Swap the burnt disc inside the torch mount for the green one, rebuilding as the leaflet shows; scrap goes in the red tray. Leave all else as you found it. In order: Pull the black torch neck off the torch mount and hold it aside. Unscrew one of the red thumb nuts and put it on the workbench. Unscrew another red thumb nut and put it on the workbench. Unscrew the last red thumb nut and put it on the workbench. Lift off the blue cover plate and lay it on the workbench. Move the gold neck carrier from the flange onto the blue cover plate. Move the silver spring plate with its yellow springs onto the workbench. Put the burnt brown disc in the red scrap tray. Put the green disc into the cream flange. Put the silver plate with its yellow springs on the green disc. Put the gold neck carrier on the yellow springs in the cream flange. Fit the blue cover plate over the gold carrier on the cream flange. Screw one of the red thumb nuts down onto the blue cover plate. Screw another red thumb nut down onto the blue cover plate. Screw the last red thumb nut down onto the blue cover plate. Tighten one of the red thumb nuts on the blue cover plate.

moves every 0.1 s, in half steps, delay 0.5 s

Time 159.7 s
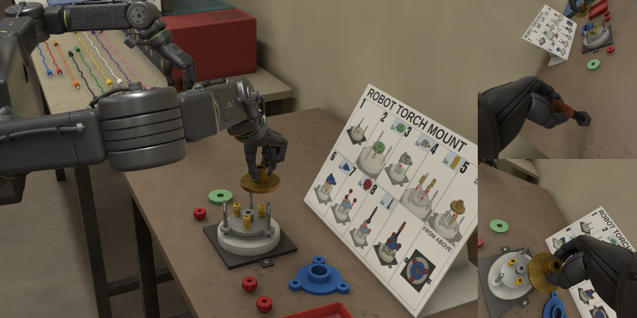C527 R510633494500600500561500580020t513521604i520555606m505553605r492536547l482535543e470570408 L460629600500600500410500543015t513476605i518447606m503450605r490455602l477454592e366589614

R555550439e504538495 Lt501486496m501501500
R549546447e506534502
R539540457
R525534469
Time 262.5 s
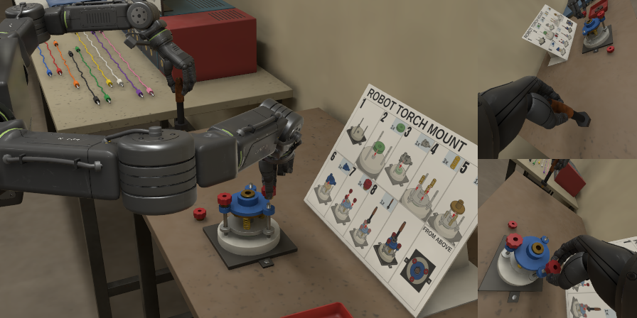C527 R512641494500600500506500600020t512522604i520555605m505554605r491535547l482535543e473585408 L460630600500600500410500543015t512476604i517447606m504449606r490455602l477454592e366590614

hold
hold
R498498496
hold
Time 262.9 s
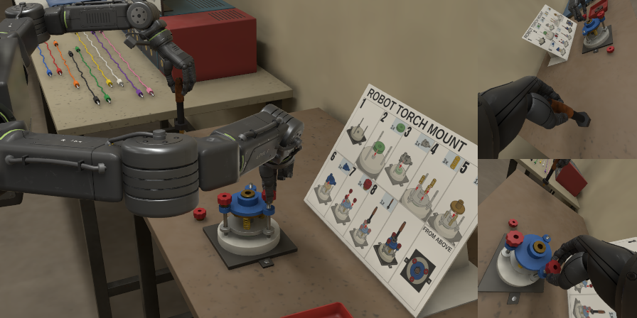C527 R512644494500600500505500600020t512522604i520555605m505554605r491535547l482535543e474586410 L460629600500600500410500543015t512476604i517447606m504449606r490455602l477454592e366590614

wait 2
R498500499501500498500
hold
R498504499
R497504498
R497506498
R497506498
R500506497
R500506497
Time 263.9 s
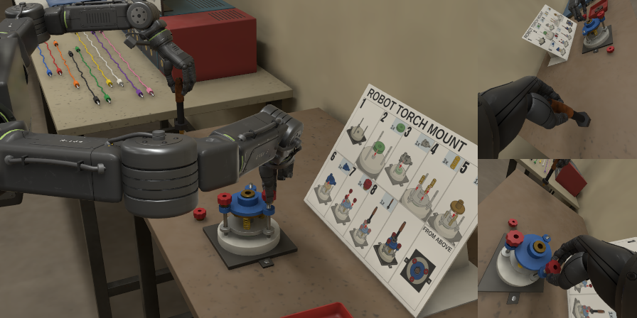C527 R512644494500600500505500600020t512522604i520555605m505554605r491535547l482535543e474586409 L460629600500600500410500543015t512476604i517447606m504449606r490455602l477454592e366590614

R500506497
hold
R498504496 Lt502486496m500503498
hold
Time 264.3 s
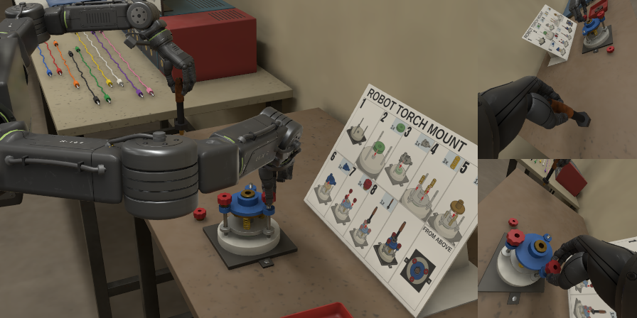C527 R512645494500600500505500600020t512522604i520555605m505554605r491535547l482535543e474587409 L460629600500600500410500543015t512476604i517447606m504449606r490455602l477454592e366590614

hold
R500500497500534500500e497470498
R500500497500568500500
R500500497500592500500
